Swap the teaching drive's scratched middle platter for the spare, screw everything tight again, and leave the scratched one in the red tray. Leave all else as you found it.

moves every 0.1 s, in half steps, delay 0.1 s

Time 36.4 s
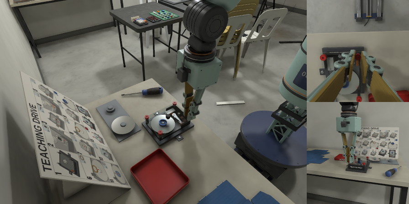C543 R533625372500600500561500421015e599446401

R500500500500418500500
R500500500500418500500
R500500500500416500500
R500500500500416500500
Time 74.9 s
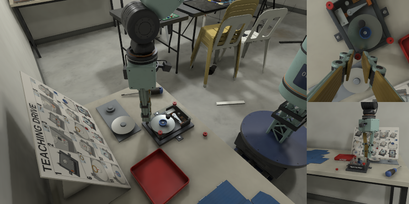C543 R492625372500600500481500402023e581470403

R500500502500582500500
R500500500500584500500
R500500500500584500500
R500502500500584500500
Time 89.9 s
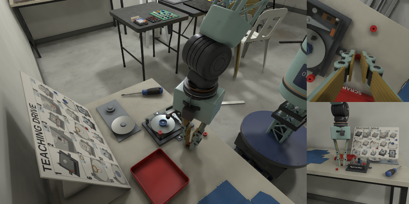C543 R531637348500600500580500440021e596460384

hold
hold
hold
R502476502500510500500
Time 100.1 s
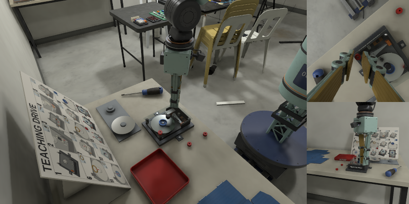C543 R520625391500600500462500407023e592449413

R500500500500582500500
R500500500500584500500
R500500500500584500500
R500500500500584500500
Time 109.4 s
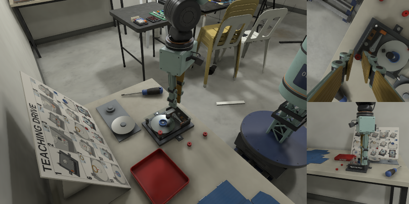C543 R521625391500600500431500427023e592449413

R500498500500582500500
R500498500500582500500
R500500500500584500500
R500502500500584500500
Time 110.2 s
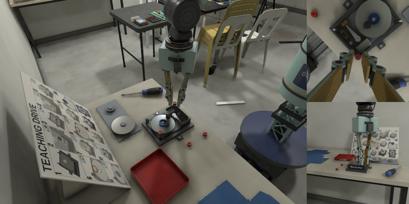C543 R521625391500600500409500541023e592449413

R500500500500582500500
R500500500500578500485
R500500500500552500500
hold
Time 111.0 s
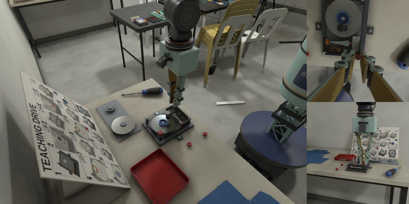C543 R520625391500600500447500585015e592449413

R500498500500420502500
R500500500500418502500
R500500500500416500500
R500500500502416500500
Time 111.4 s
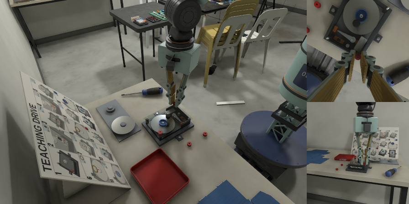C543 R520625391499600499409500542015e592449413

R500500500502416500500
R500500498500418500500
R500500500500418500500
R500500500500416500500
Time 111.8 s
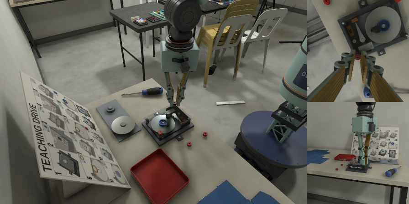C543 R520625391500600500402500481015e592449413

R500500500500416500500
R500500500500416500500
R500500500500418500500
R500500500500418500500
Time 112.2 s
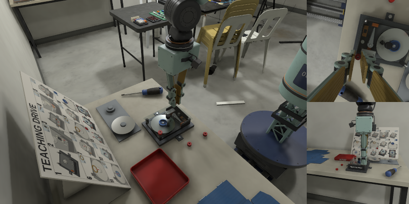C543 R520625391500600500431500427015e592449413

R500500498500416500500
R500500500500416500500
R500500500500416500500
R500500500500418500500
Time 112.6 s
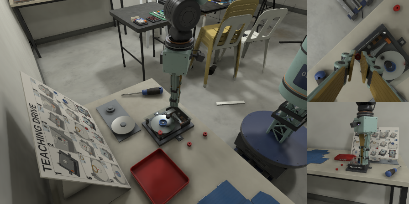C543 R520625391500600500486500401015e592449413

R500500500500418500500
R500500500500416500500
R500500500500416500500
R500500500500416500500
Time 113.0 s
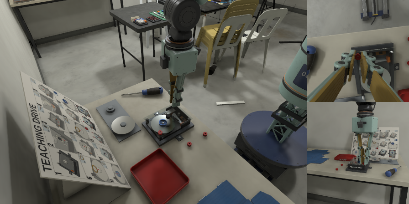C543 R520625391500600500546500411015e592449413

R500500500500418500500
R500500500500418500500
R500500500500416500500
R500500500500416500500
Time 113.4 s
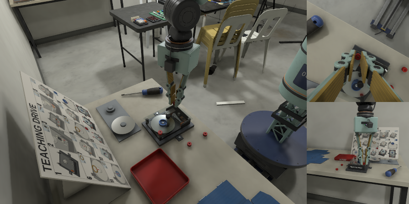C543 R520625391500600500589500454015e592449413

R500500500500418500500
R500500500500416500500
R500500500500416500500
R500500500500416500500
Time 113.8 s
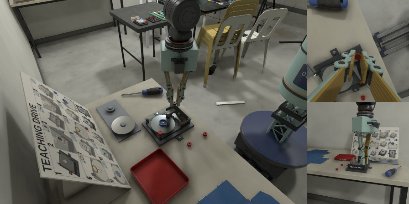C543 R520625391500600500599500515015e592449413

R500500500500418500500
R500500500500418500500
R500500500500416500500
R500500500500416500500
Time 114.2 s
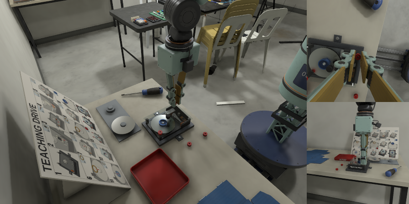C543 R520625391500600500572500570015e592449413

R500500500500418500500
R500500500500418500500
R500500500500416500500
R500500500500424500500
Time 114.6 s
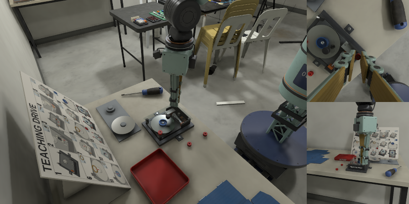C543 R520625391500600500518500598015e592449413

R500500500500454500500
hold
hold
R500500500500500500510
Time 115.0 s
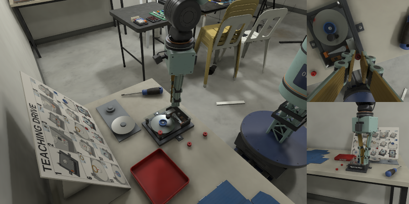C543 R520625391500600500490500599015e592449413

R500500500500500500508
hold
hold
hold
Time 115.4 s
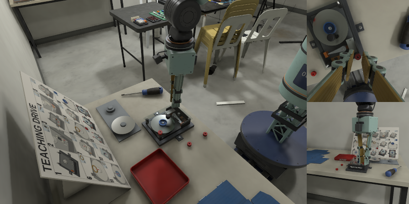C543 R520625391500600500490500599023e592449413

R500500500500522500500
R500500500500556500500
R500500500500578500500
R500500500500582500500
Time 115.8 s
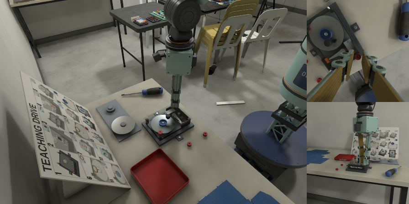C543 R520625391500600500524500597023e592449413

R500500500500582500500
R500500500500584500500
R500500500500584500500
R500500500500584500500
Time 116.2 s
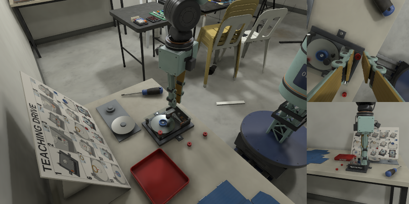C543 R520625391500600500576500565023e592449413

R500500500500584500500
R500500500500584500500
R500500500500582500500
R500500500500582500500
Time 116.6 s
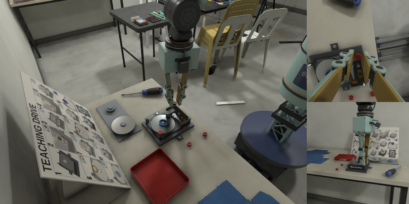C543 R520625391500600500600500509023e592449413

R500500500500582500500
R500500500500584500500
R500500500500584500500
R500500500500582500500
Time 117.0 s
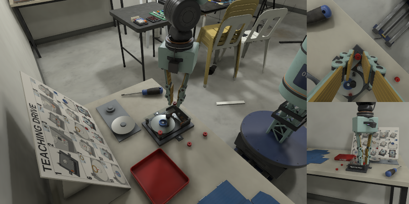C543 R520625391500600500586500449023e592449413

R500500500500582500500
R500500500500584500500
R500500500500584500500
R500500498500582500500
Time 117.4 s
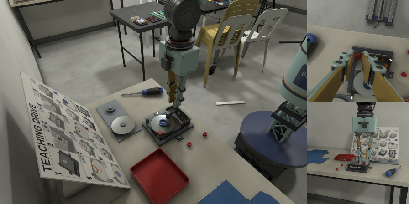C543 R520625391500600500541500409023e592449413

R500500498500582500500
R500500500500584500500
R500500502500584500500
R500500500500582500500
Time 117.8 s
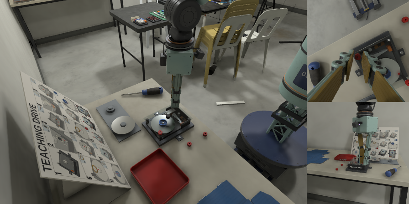C543 R520625391500600500480500402023e592449413

R500500500500582500500
R500500500500584500500
R500500500500584500500
R500500500500582500500
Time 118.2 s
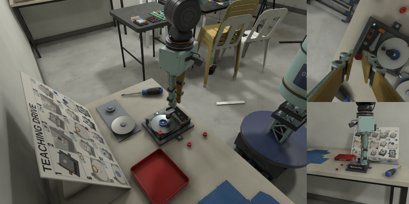C543 R520625391500600500427500432023e592449413

R500500500500582500500
R500500500498584500500
R500500500498584500500
R500500500500584500500
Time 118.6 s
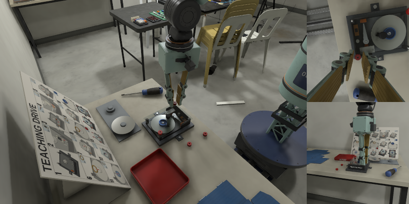C543 R520625391500600499401500487023e592449413

R500500500500582500500
R500500500500582500500
R500498500500582500500
R500498498500584500500
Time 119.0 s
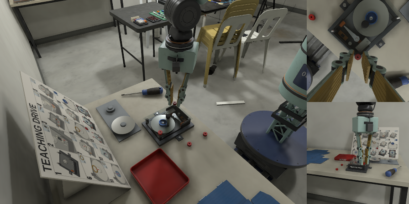C543 R520625391500600500412500547023e592449413

R500500500500584500500
R500502500500580500485
R500500500500554500500
R500500500500522500500
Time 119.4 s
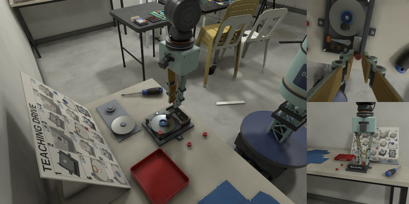C543 R520625391500600500449500586016e592449413

hold
R500498500500498500500
R500498500500472500500
R500498500500438500500
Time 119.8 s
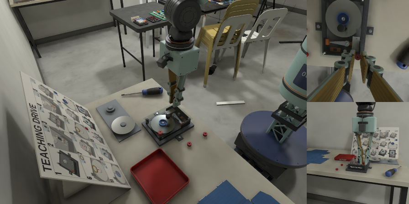C543 R520625391500600500444500583015e592449413

R500498500500420500500
R500500500500418500500
R500500500500418500500
R500500500500416500500
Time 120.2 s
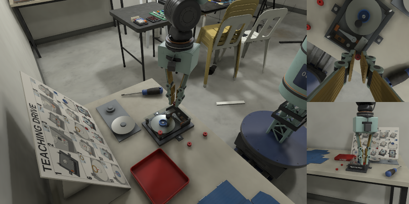C543 R520625391500600500404500529015e592449413

R500500500500416500500
R500500500500416500500
R500500500500418500500
R500500500500418500500
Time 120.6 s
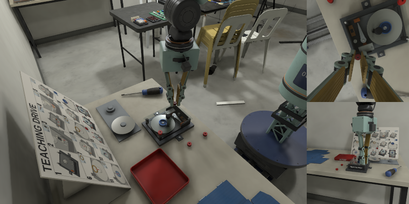C543 R520625391500600500403500475015e592449413

R500500500500416500500
R500500500500416500500
R500500500500416500500
R500500500500418500500
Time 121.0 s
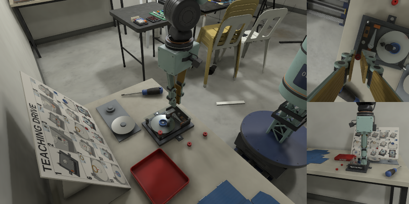C543 R520625391500600500442500418015e592449413

R500500500500418500500
R500500500500416502500
R500500500500416502500
R500500500500416500500
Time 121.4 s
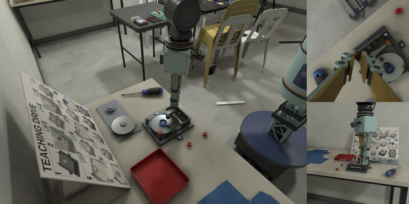C543 R521625391499600500492500400015e592449413

R500500500500418498500
R500500500500418500500
R500500500500416502500
R500500500500416502500
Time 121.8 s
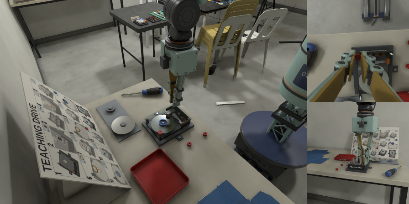C543 R520625391500600499558500419015e592449413

R500500500500416500500
R500500500502416500500
R500500500502418500500
R500500498500418500500
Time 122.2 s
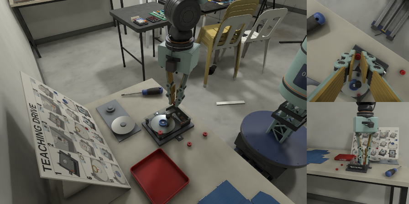C543 R520625391500600500592500460015e592449413

R500500500500418500500
R500500500500416500500
R500500500500416500500
R500500500500418500500
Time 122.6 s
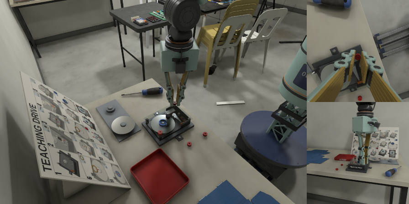C543 R520625391500600500598500521015e592449413

R500500500500418500500
R500500498500416500500
R500500500500416500500
R500500500500416500500
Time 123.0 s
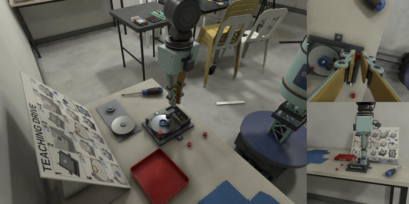C543 R520625391500600500567500574015e592449413

R500500500498416500500
R500500500500418500500
R500500500500418500500
R500500500500422502500
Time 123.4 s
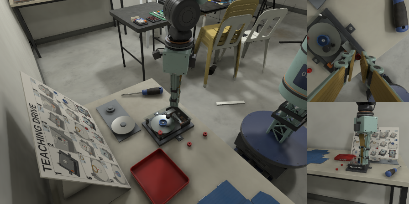C543 R520625391500600500512500599015e592449413

R500500500500450500500
hold
hold
hold
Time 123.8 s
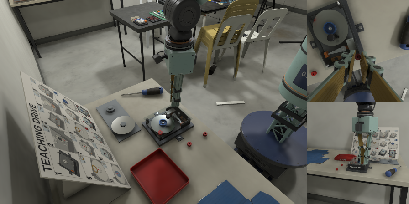C543 R520625391500600500490500599015e592449413

R500500500500500500510
R500500500500500500508
hold
hold
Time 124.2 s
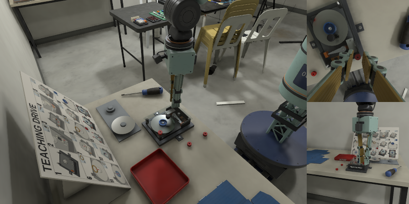C543 R520625391500600500490500599023e592449413

R500500500500518500500
R500500500500552500500
R500500500500576500500
R500500500500582500500
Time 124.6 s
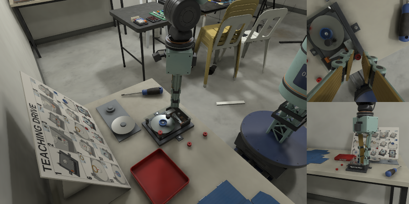C543 R520625391500600500522500598023e592449413

R500500500500582500500
R500500500500582500500
R500500500500582500500
R500500500500582500500
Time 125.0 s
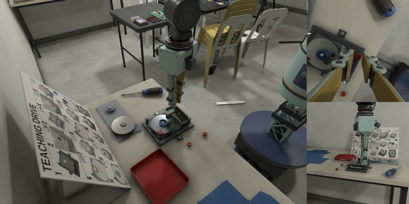C543 R520625391500600500574500567023e592449413

R500500500500582500500
R500500500500582500500
R500500500500584500500
R502500500500584500500
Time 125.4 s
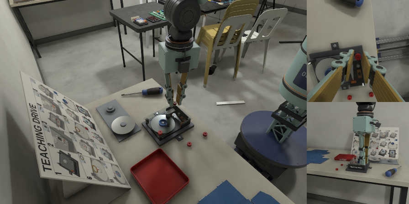C543 R520625391500600500599500512023e592449413

R502500500500582500500
R500500500500582500500
R498500500500582500500
R500500500500582500500
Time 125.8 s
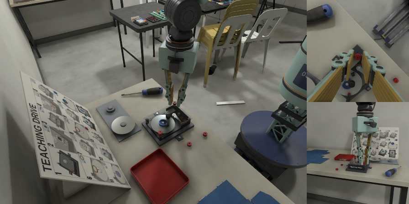C543 R520625391500600500584500446023e592449413

R500500500500582500500
R500498498500582500500
R500500498500582500500
R500500500500582500500
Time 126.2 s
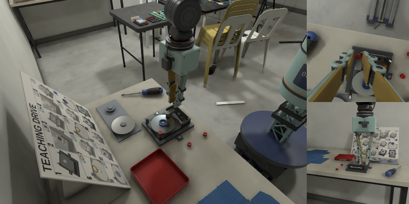C543 R521625390500600500545500411023e592449413

R500500502500582500500
R500500500500582500500
R500500500500574500485
R500500500500546500500
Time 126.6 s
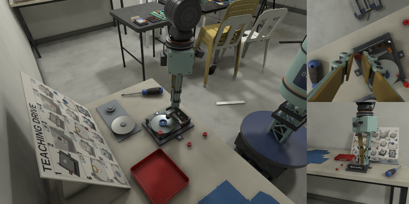C543 R520625391500600500483500402023e592449413

hold
hold
hold
hold
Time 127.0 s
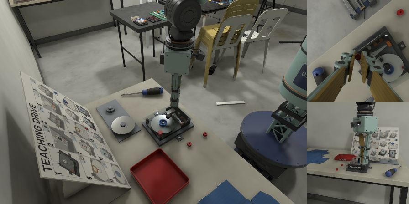C543 R520625391500600500480500402015e592449413

R500500500500492500500
R500500500500462500500
R500500500500434500500
R500500500500420500500
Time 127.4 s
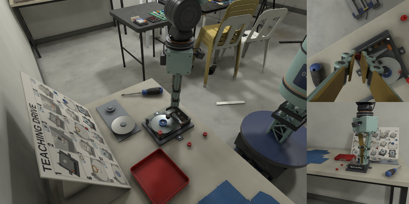C543 R520625391500600500506500400015e592449413

R500500500500418500500
R500500500500416500500
R500500500500416500500
R500500500500418500500
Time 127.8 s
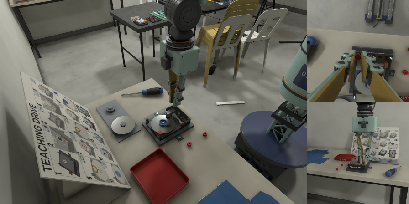C543 R520625391500600500568500427015e592449413

R500500500500418500500
R500500500500418500500
R500500498500418500500
R500500498500418500500
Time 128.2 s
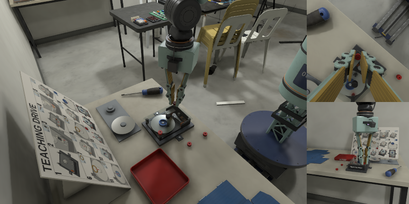C543 R520625391500600500596500472015e592449413

R500500498500416500500
R500500500500416500500
R500500500500418500500
R500500500500418500500
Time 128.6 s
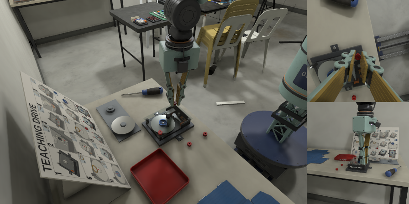C543 R520625391500600500592500540015e592449413

R500500498500418500500
R500500498500418500500
R500500498500418500500
R500500500500418500500
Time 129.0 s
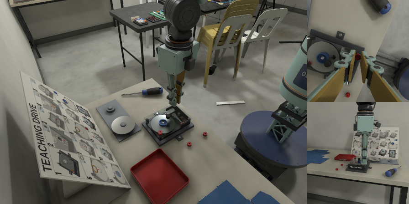C543 R520624391500600500558500581015e592449413

R500500500500418500500
R500500500500418500500
R502500498500418500500
R500498500500442500500
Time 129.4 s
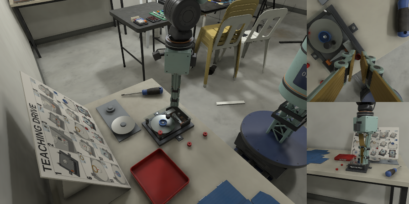C543 R520624391500600500501500600015e592449413

R500494500500474500500
R500494500
hold
R500500500
